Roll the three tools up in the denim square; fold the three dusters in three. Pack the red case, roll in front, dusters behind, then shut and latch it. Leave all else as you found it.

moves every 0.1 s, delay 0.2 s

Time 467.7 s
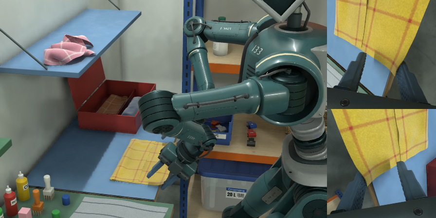C525 R505696605437577512425436514046e531610659 L495696543437577512575564486046e498610485

hold
hold
R500500500500500500460 L500500500500500500460
R500500500500500500460 L500500500500500500460
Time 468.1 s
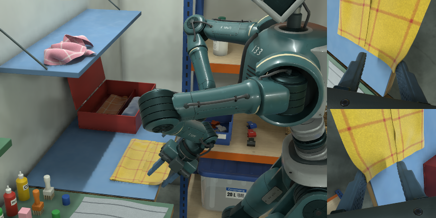C525 R505696605437577512425436514046e531609659 L495696543437577511575564486046e498610484

R500501500500500500460 L500500500500500500460
R500500500500500500464 L500500500500500500467
R500500500
hold
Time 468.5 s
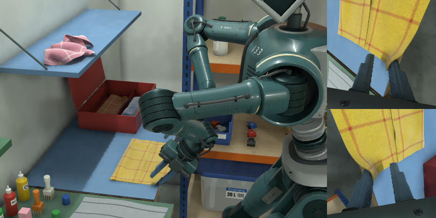C525 R505696605437577512425436514022e531609659 L495696543437577511575564486019e498610484

hold
hold
hold
hold
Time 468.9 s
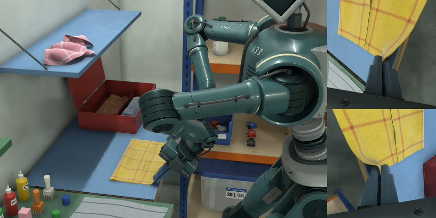C525 R505696605437577512425436514002e531609659 L495696543437577511575564486002e498610484

R498495501499500494500e506493508 L498495500499500494500e502493492
R497489502498500488500e511487515 L496489500498500489500e504486482
R495487501497500486500e510481512 L495488500498500487500e504484482
R494489501497500486500 L494489501497500486500
R493490501497500485500 L493490501497500486500e505490488
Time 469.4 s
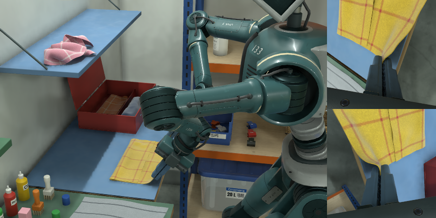C525 R504693606446584510418445515002e534607662 L494693543445583510582556485002e499607481

R493491502497500485500 L493491501498500486500e505493489
R492492502498500486500 L491493501498500486500e503490494
R490493503498500486500 L489493502497500486500e501489500
R489493503497500486500 L488494502497500486500e500491503
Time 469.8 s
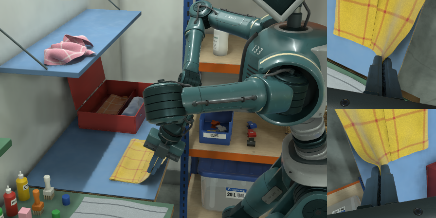C525 R501688606466594507408465517002e536598664 L491689543464593507592536483002e501601475

R488494502497500486500 L486494502497500486500e499492505
R487495502497500486500 L486495502497500485500
R486496503498500486500 L485495502497499485500
R486497503498500486500 L486497502497500486500
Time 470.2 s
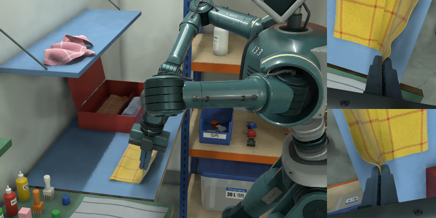C525 R495685607486599503403486518002e535594663 L485686544485599503597515482002e501597476

R487498503497500486500 L486498503497500486500
R488500502497500486500 L487500503497500486500
R488503502498500487500 L487503502497500487500
R487506502498500487500 L487507502497500487500
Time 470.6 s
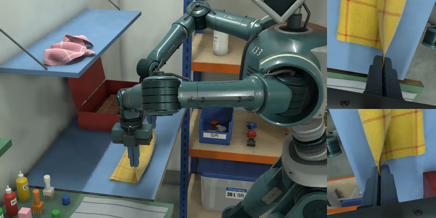C525 R489684609508600498402508518002e532597659 L479684546508600498598492482002e499599481

R487509503497500487500 L487509502497500487500
R488512503497500487500 L488511502497500487500
R488514502498500487500 L488513502497500487500
R488515502498500487500 L488515502497500488500
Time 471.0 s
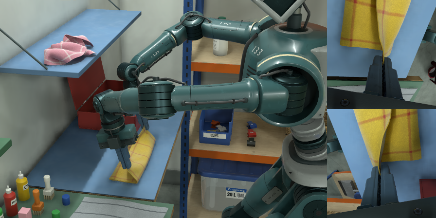C525 R484687610528596494406529517002e527605652 L473687547528596494594471483002e497606490

R488516503498500488500 L488516502498500489500
R493511502499500493500 L493510501499500493500
L497504500
hold
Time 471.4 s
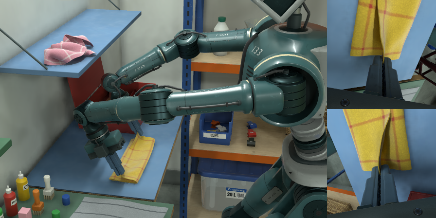C525 R479694611546588491413547516002e522617637 L469694548545589492587454484002e497616505

hold
hold
L500500500500500499500
hold
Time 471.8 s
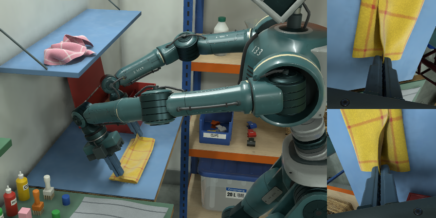C525 R479694611546588492413547516002e521618635 L468694548546589492587454484002e497618508

R498501500 L499500500
R497501501 L497501500
R496502500 L497502500
R495502501 L497502501
